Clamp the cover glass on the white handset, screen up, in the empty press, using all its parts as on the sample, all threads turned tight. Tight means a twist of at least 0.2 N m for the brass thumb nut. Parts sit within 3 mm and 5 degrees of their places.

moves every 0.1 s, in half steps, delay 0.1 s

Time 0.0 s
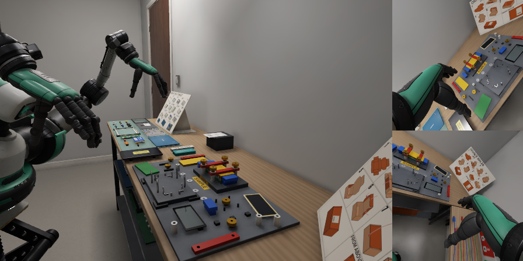C513 R438532357500600500600500503096t515488623i521606624m504606625r487607622l472604602e357517301 L457521469500600499400500497096t515512623i521394624m504394625r487393622l472396602e385522520

hold
B502499502
B506495507
B513490515
B519486522
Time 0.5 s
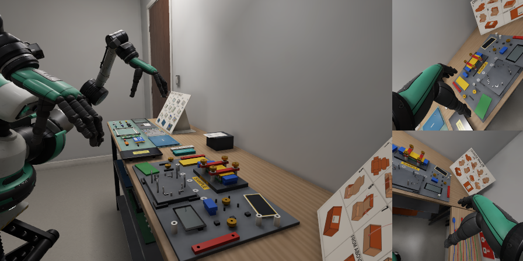C513 R441532358500600500600500505096t515488623i521606624m504606625r487607622l472604602e362517300 L457520470500600499400500494096t515512623i521394624m504394625r487393622l472396602e385522519

B525482529
L504502500 B530478534
B535476539
R502500499 B537474542
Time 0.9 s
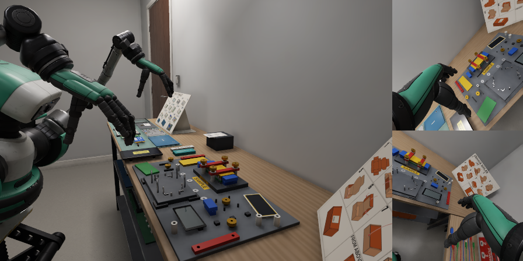C513 R459532361500600500599500515096t515488623i521606624m504606625r487607622l472604602e386517296 L464520474500600499401500485096t515512623i521394624m504394625r487393622l472396602e388522516

B539473544
B539472545
B539473544
B537474542
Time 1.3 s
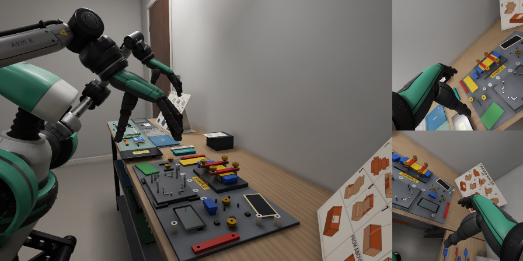C513 R482533369500600500596500528096t515488623i521606624m504606625r487607622l472604602e418517294 L473521481500600499404500472096t515512623i521394624m504394625r487393622l472396602e391522513

B534476539
B530478535
B526482529
B520486522
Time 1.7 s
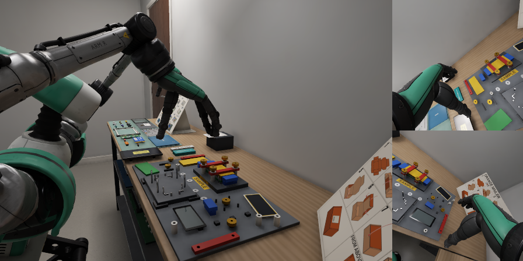C513 R501533377500600500592500538096t515488623i521606624m504606625r487607622l472604602e443517296 L479521488500600499408500461096t515512623i521394624m504394625r487393622l472396602e394522511

B513490515
B507495508
hold
hold
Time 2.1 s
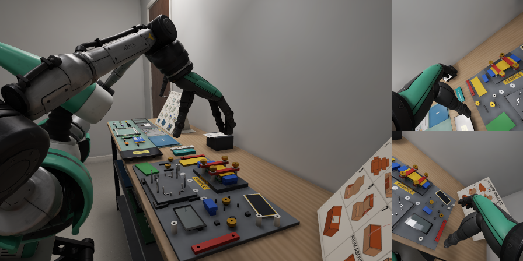C513 R504532379500600500592500540096t515488623i521606624m504606625r487607622l472604602e450517297 L480521490500600499409500460096t515512623i521394624m504394625r487393622l472396602e395522510

hold
hold
hold
hold
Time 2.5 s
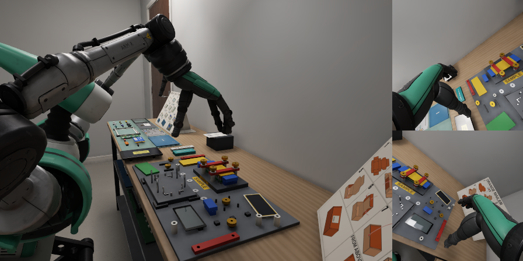C513 R504533379500600500592500540096t515488623i521606624m504606625r487607622l472604602e450517297 L480521490500600499409500460096t515512623i521394624m504394625r487393622l472396602e395522510

hold
hold
R497494499 L497494499
R496482498e490480499 L496480498e514500504
R496466498501500497500e482458497 L494464497502500499500e521494504
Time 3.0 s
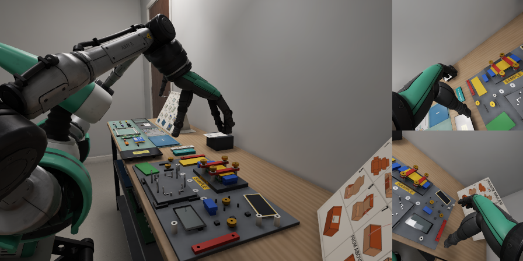C513 R504532379500600500592500540096t515488623i521606624m504606625r487607622l472604602e450515297 L480520490500600499409500460096t515512623i521394624m504394625r487393622l472396602e396522510

R495452499e479442496 L494452497501500497500e519480501
R494446497e481436499 L495446499e518472494
R497442499e481434504 L497442499e517466490
R500454500e485440502 L500454500e511466491
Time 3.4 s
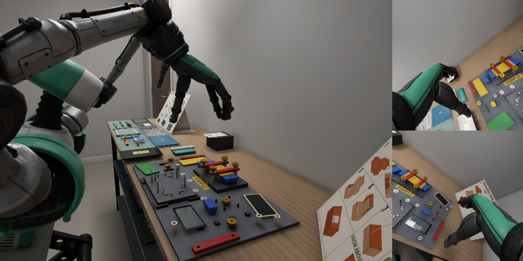C513 R503521379501600500592499540096t515488623i521606624m504606625r487607622l472604602e445502297 L479509489502600500409501460096t515512623i521394624m504394625r487393622l472396602e400516509

R501460502e488444500 L503460501e507466491
R501458502e488444500 L503460501e504464491
R500458500e488444500 L500458500e504464491
R500460500e488446500 L500460500e502466492
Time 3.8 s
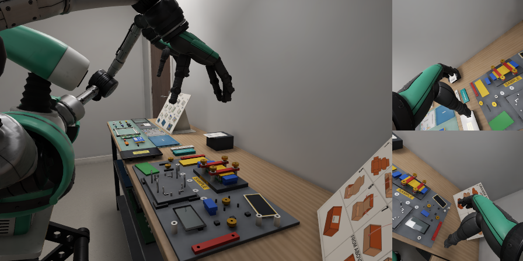C513 R503511379501600500592499540096t515488623i521606624m504606625r487607622l472604602e443490297 L479499489501600500409501460096t515512623i521394624m504394625r487393622l472396602e401509507

R502460499e488448500 L502462499e504466491
R503460501e491450501 L503462501e506468490
R503462501e492450502 L501462502e507470491
R501462502e492450502 L501464502e508470490
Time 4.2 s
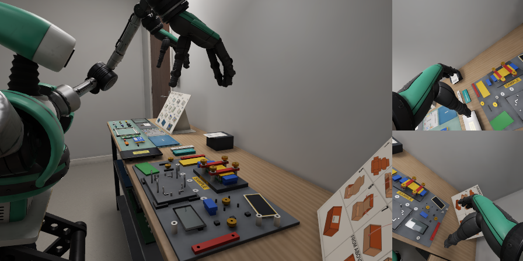C513 R503503379501600500592499540096t515488623i521606624m504606625r487607622l472604602e441479298 L479491489501600500409501460096t515512623i521394624m504394625r487393622l472396602e402502505

R501464502501500502500e495452503 L503464501e512474488
R503470501e497454502 L504470502501500502500e513478490
R504482500e499462498 L505484501499500503500e512488493
R503494501498500501500e502480499 Le511502496
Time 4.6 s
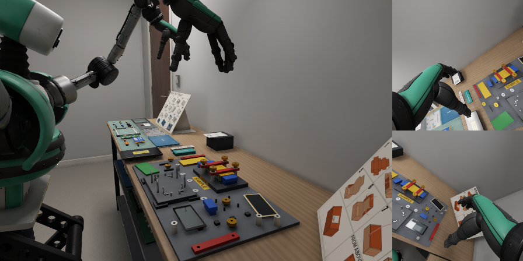C513 R504496379500600501592500540096t515488623i521606624m504606625r487607622l472604602e440469298 L480484490501600500408500460096t515512623i521394624m504394625r487393622l472396602e404497503

L503502501
R501502502500500500500
hold
hold
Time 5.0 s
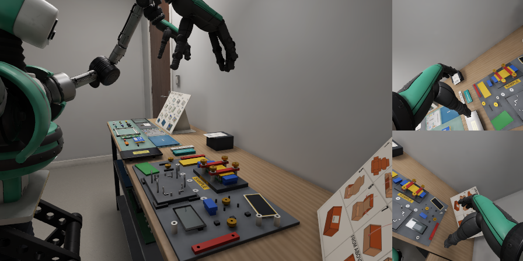C513 R504496380500600500592500540096t515488623i521606624m504606625r487607622l472604602e440469298 L480485490500600499409500460096t515512623i521394624m504394625r487393622l472396602e405498503

hold
R499496494500502500500
R502498483500504500500
R504502467502508499500
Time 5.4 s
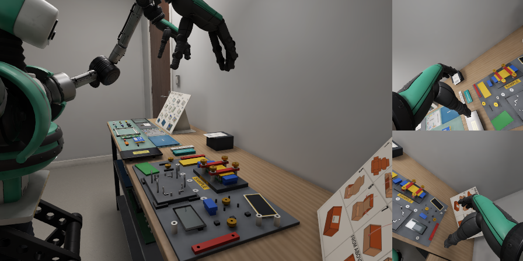C513 R504496379500600500592500539096t515488623i521606624m504606625r487607622l472604602e440470297 L480484490500600499409500460096t515512623i521394624m504394625r487393622l472396602e405498503

R504506451503512501500e485522470
R502508436504514502500e480528465
R500514428504516502500e478536459
R497522428504516502500e483546455
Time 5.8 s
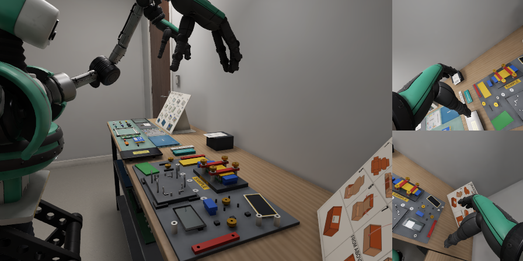C513 R505498368499600503595500531096t515488623i521606624m504606625r487607622l472604602e436476289 L480484490500600499409500460096t515512623i521394624m504394625r487393622l472396602e405498503

R495530431505516504500e485554455
R490540436507516508500e491564457
R488548447507512508500e497576460
R484550465507508508500
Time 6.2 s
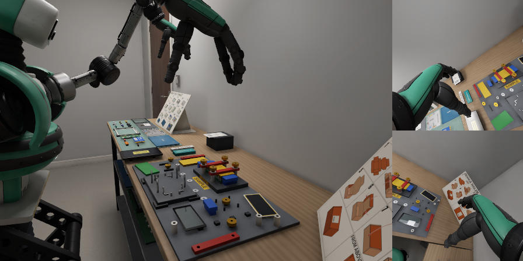C513 R503505354496600508598503520096t515488623i521606624m504606625r487607622l472604602e434490280 L480484490500600499409500460096t515512623i521394624m504394625r487393622l472396602e405498503

R481554483505504509500
R479552503502498508500e525572488
R477550520500494504500e538572498
R474544534499490503500e546566508
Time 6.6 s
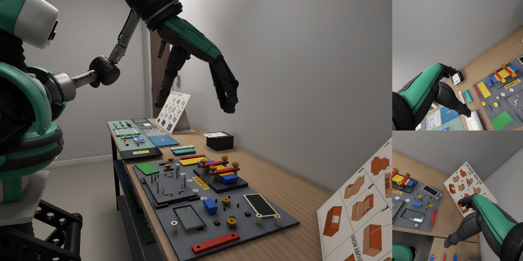C513 R499517352491599512598507519096t515488623i521606624m504606625r487607622l472604602e439507277 L480484490500600499409500460096t515512623i521394624m504394625r487393622l472396602e405498503

R472536544497488499500e549556516
R469528550496486498500e553550523
R469522553494484494500
R469512550493484492500e557532534
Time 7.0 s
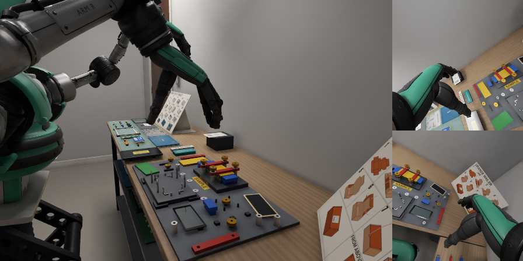C513 R493524362491599509596506528096t515488623i521606624m504606625r487607622l472604602e451518281 L480484490500600499409500460096t515512623i521394624m504394625r487393622l472396602e405498503

R472510547490484492500e539502523
R475504540492486491500e529492522
R478502534493490492500e531496526
R480502526496492493500
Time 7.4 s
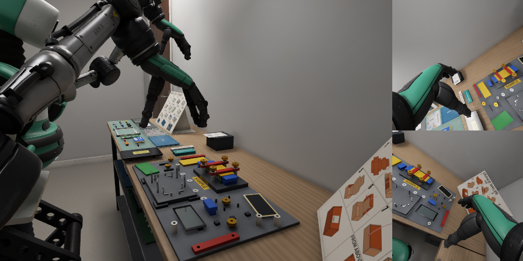C513 R488526371496600503593502538096t515488623i521606624m504606625r487607622l472604602e459519287 L480484490500600499409500460096t515512623i521394624m504394625r487393622l472396602e405498503

R487500517496494493500
R492500510
hold
hold
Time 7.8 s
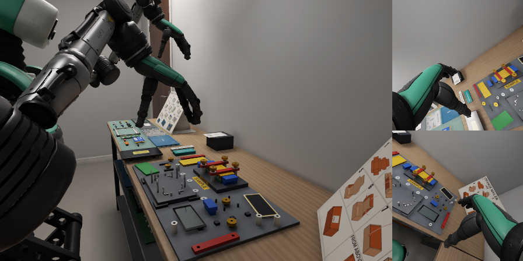C513 R485526374500600500591500541096t515488623i521606624m504606625r487607622l472604602e461519289 L480484490500600499409500460096t515512623i521394624m504394625r487393622l472396602e405498503

hold
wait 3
Li501500500r500511501l500502501
Li502500500m501500500r500542494l502524507
Li502500500m502500500r502563467l506554496
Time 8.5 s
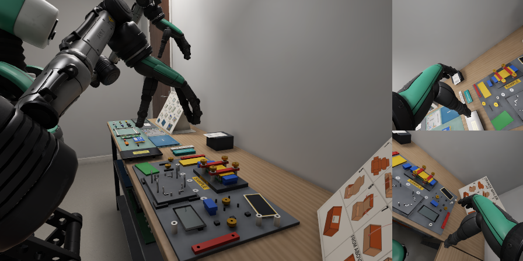C513 R486526374500600500591500541096t515488623i521606624m504606625r487607622l472604602e461519289 L480484490500600499409500460096t515512623i522395624m504394625r487410622l472402605e405498503

Lr503551448l507561468
Ll505539455
Ll501511465
Ll500499484
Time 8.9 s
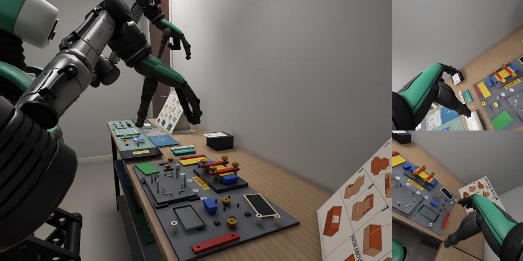C513 R486526374500600500591500541096t515488623i521606624m504606625r487607622l472604602e461519289 L480484490500600499409500460096t515512623i523394624m506394625r490461571l479462566e405498503

Li501502501r500499495l500499494
R505516504500486500500 L501518497t500494501i501509501m500506500e489506509
R512540512500468500500 L500550493500498500500t500489501i500514501m500512500e475518521
R516562516500452500500 L503578489500494500500t500489501i500512500m500512500e462524529
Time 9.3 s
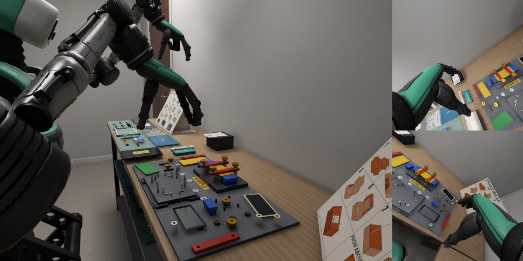C513 R487530375500600500586500550096t515488623i521606624m504606625r487607622l472604602e458519287 L480489489500600499409500459089t515506624i524404626m506400625r490460567l479461560e403500505

R520572518500444500500 L504592486500494500500t500488500i500510500m500512500e464532530
R521578520500440500500 L503600485500494500500t500487500i500511500m500512500
R523578519502438499500 L503602485500494500500t500488500i500512500m500512500
R520580518502438499500 L505600485500494500500t500487500i500511500m500512500
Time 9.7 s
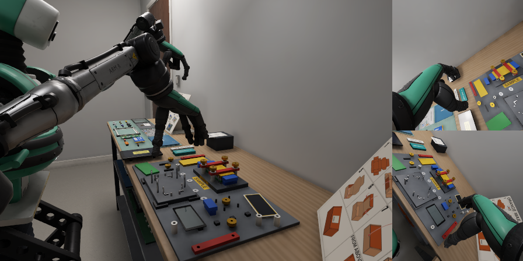C513 R491546379500600499558501582096t515488623i521606624m504606625r487607622l472604602e452520282 L481510486500600500411500455059t515491624i524418626m506416625r490460566l479461560e397508510

R515582514502440499500 L505600485500494500500t500489500i500512500m500512500
R511576510502454499500 L504600486t500490500i500511500m500512500
R507568505502474499500 L504602486500496500500t500491500i500506500m500505500
R501546502 L503602485500494500500t500496500i500504500m500505500e485534506
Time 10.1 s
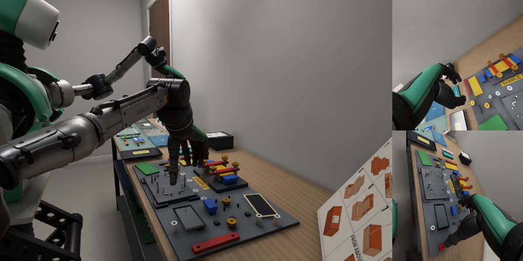C513 R494562381500600500528500596096t515488623i521606624m504606625r487607622l472604602e453523282 L482531483500600500412500452033t515478624i524431626m506429625r490460566l479461560e393518513

R500520500 L503600485500494500500t500497500m501504500e486532504
L503600485499494498500t500500499m500501500l500500499e491538501
L503600485499494498500t500492499i499504499m500504499r500500498l500500498e495546499
L502586487500496500500t500498500i500500499m500501500r500500499l501500500
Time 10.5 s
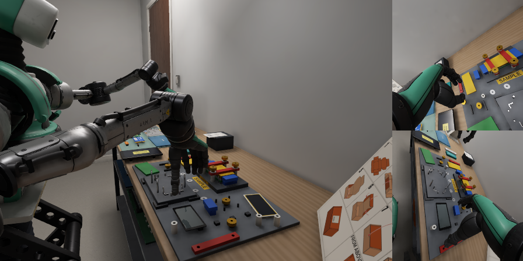C513 R494565381500600500527500596096t515488623i521606624m504606625r487607622l472604602e452523282 L482553479501600499415500448027t515475624i524434625m506432625r490460566l478461559e391526513

L504556491502498499500t500495499i500502499m500503499l501500500
L501542495502498499500t500502500i501498500m500499500r500500501l500500501
L501544495500498500500t500502501i500498501
L501550495500498500500
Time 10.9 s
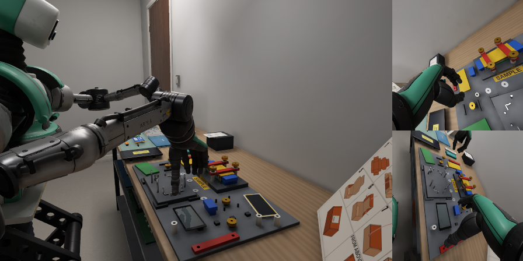C513 R494565381501600500527500596096t515488623i521606624m504606625r487607622l472604602e452523282 L482564478501600500415501447025t515473624i524434625m506433625r490460566l479461560e391531513

L501552495500498500500
L501554495500498500500
L500554496500498500500
L501554497500498500500
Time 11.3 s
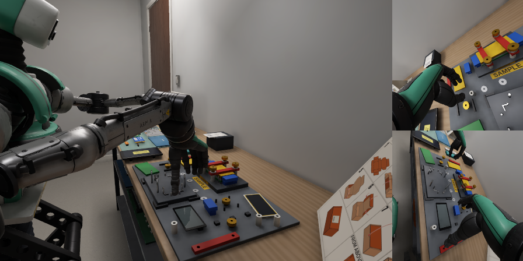C513 R494565382501600500527500596096t515488623i521606624m504606625r487607622l472604602e452523282 L483576477501600500416500446026t515474625i524432626m506433625r490460566l478461560e391535512

L501552497e499512498
L502544499502498499500
L500534500
L500522500
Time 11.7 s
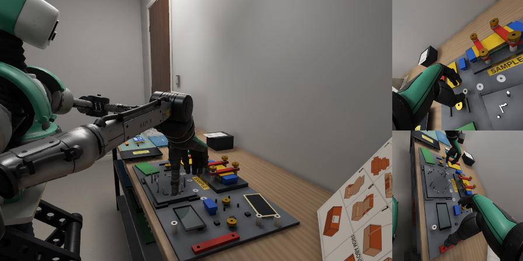C513 R494565382500600500527500596096t515488623i521606624m504606625r487607622l472604602e452523282 L483585476501600501417501444026t515474625i524432626m506433625r490460566l478461560e391538511

hold
hold
hold
hold
L495514499497498499500
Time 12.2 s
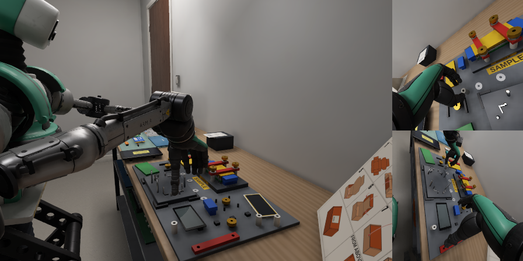C513 R494565381501600500527500596096t515488623i521606624m504606625r487607622l472604602e452523282 L483587476501600501417501444026t515474625i524432626m506433625r490460566l478461560e390538511

L492528498t500495500i500504500m500502501
R498500501 L493532500497500499500t500493500i500506500m500504501
L497528499i500506500m500505500
L500518500t500494500i500506500m500506500
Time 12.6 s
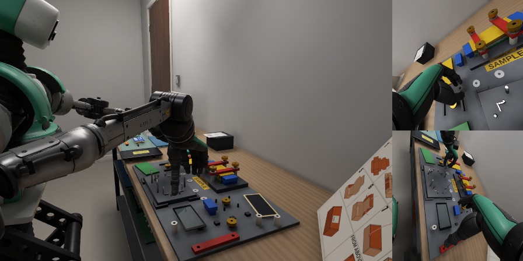C513 R494565382501600500527500596096t515488623i521606624m504606625r487607622l472604602e452523282 L482593476501600499417500444015t515468625i524438626m506437626r490460566l478461560e389541511

Lt500495500i500506500m500506500
Lt500494500i500506500m500505500
Lt500499499i500503499m500506499
Lt500496499i500503499m500502499
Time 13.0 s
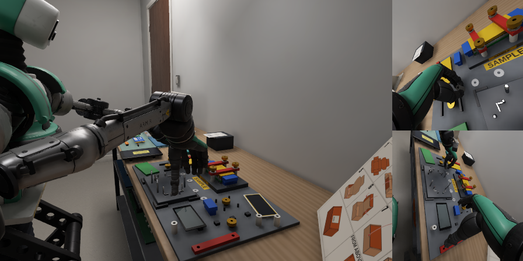C513 R494565382501600500527500596096t515488623i521606624m504606625r487607622l472604602e452523282 L482593476501600499417500444008t515466625i524442626m506442626r490460566l478461560e389541511

Lt501491497i499504498m500503498r500500498l501499498
Lt501486496i499505498m500503498r500500497
Lt501490497i499504499l501500497
Lr500500497l500500497
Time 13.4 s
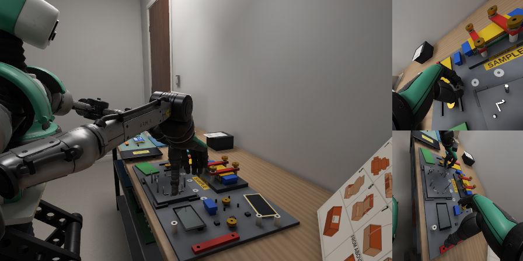C513 R494565382500600500527500596096t515488623i521606624m504606625r487607622l472604602e452523282 L482594476501600499417500444007t515464625i524442626m506441625r490460564l479460558e389541511

Li499505498r500500497
L499496498r500500497l500500498
L500474488r500500497l501499498
L501448474
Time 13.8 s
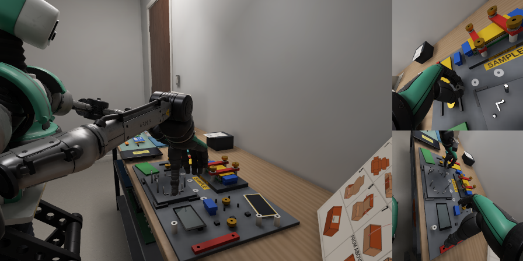C513 R494565382500600500527500596096t515488623i521606624m504606625r487607622l472604602e452523282 L482592475501600499417500444007t515464625i524443625m506441625r490460560l479460555e389541511

L502438448m500505498r500499497l500499498
L504440424t502491497l500500498e552488481
L505446409t502490497l500500498e565488473
L505452409r499499499l500499498
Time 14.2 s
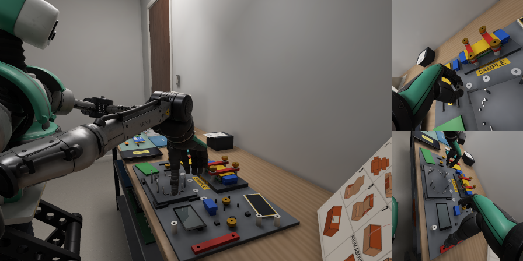C513 R494565382501600500527500596096t515488623i521606624m504606625r487607622l472604602e452523282 L482579461502600499417501444007t515464624i524443625m507442625r491459557l479460552e399538507

L504474424t501489496i498506498r499499499
L503492442t501488496m499506497
L501502469i498507498r500499499
Li499507498r500498499
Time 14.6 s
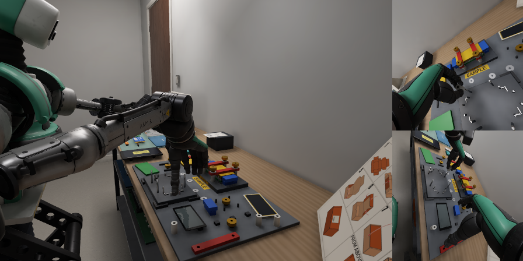C513 R494565382500600500527500596096t515488623i521606624m504606625r487607622l472604602e452523282 L483576448501600499417500444006t515464624i524442625m506442625r490458556l478458551e408539502

L500500500m500505498
hold
L500500500502502499500
L500504500501502497500
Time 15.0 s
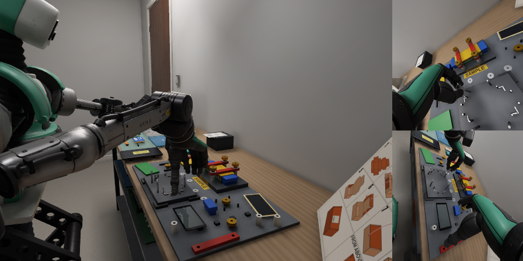C513 R494565382501600500527500596096t515488623i521606624m504606625r487607622l472604602e452523282 L483576448501600499417501444006t515464624i524443626m506442625r490457556l478458551e408539502

L500506500500502496500
L500508500
L500508500
L500508500
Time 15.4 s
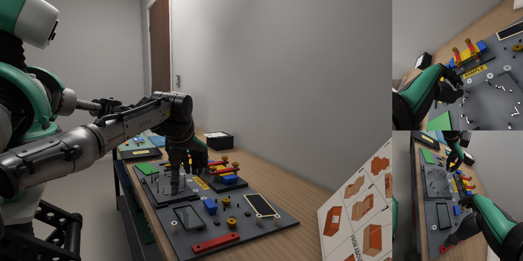C513 R494565382501600500527500596096t515488623i521606624m504606625r487607622l472604602e452523282 L483578448503600499416502445006t515464624i524443626m506442625r490457556l478458551e407540502

L500506500
L498504501
hold
hold
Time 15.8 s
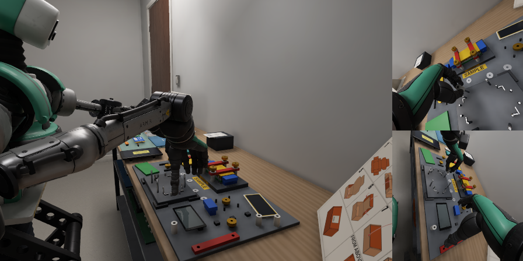C513 R494565382501600500527500596096t515488623i521606624m504606625r487607622l472604602e452523282 L483579448503600499417502445006t515464624i524443626m506442625r490457556l478458551e407540502

hold
L500522500t501494498i499503499m500503499
L500546500t499500500i500501500m500501500
L500552500t500501500i500499500m500499500
L500542500t500501500i500498500m500498500e496510498
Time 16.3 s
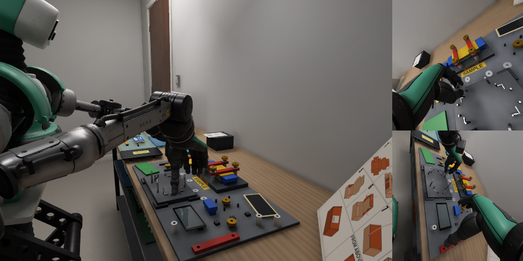C513 R494565382501600500527500596096t515488623i521606624m504606625r487607622l472604602e452523282 L483585448503600499416502445008t515465625i524442626m506441626r490457556l478458551e406543501

L500524500t500502500i500497500m500497500
L500502500t500499500i500501500m500501500
L501468502t500504500i500495500m500496500r500501501l500500501
L505440509t500510500i500490500m500490500r500502504l500501504
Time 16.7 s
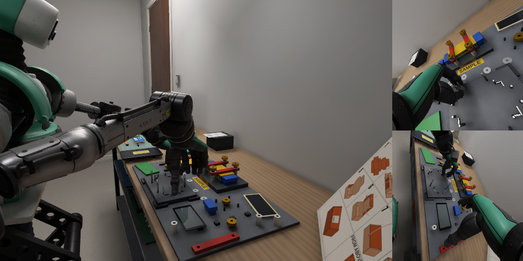C513 R494565382501600500527500596096t515488623i521606624m504606625r487607622l472604602e452523282 L483587448503600499417502445012t515467625i524440626m506439626r490457556l478458551e406543502

L521438532500506500500t500515500i499484500m500485500r500501503l501503504
L540454556501512502500t500518500i499483500m500483500r500502506l500501504
L552480574501516502500t500515500i500485500m500486500r500500504
L556504581500516500500r500500504l500500502e481484516
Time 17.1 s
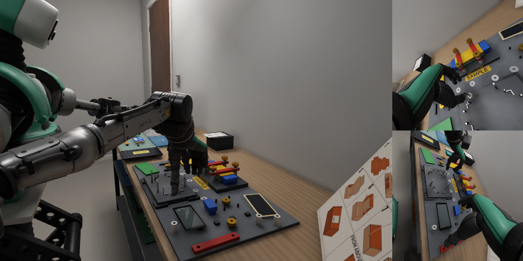C513 R494565382501600500527500596096t515488623i521606624m504606625r487607622l472604602e452523282 L489577456503600499414502450046t515483625i524422626m506422626r490459561l478460555e404538505

L557516582500518500500r500500502
L557518582500518500500r500500502l500500502
L556522581501518502500r500500502l500500502
L553526575500518500500r500500502
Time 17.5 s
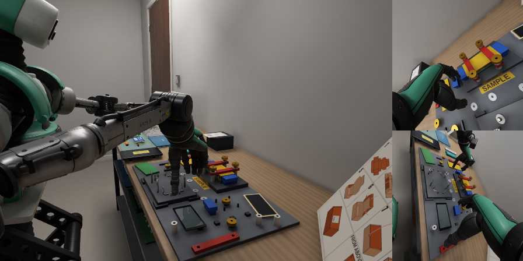C513 R494565382501600500527500596096t515488623i521606624m504606625r487607622l472604602e452523282 L501581474502600499408501461059t515490625i524416626m506416626r490459564l478460557e402537506

L543534558500514500500r500501501l501500501
L527542538500508500500l501500501
L513530518
hold
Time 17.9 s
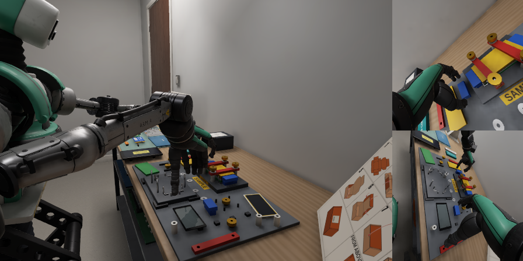C513 R494565382501600500527500596096t515488623i521606624m504606625r487607622l472604602e452523282 L509588485501600499405500469059t515490625i524416626m506416626r490460566l479460559e404539504

hold
hold
hold
L500514500500502500500
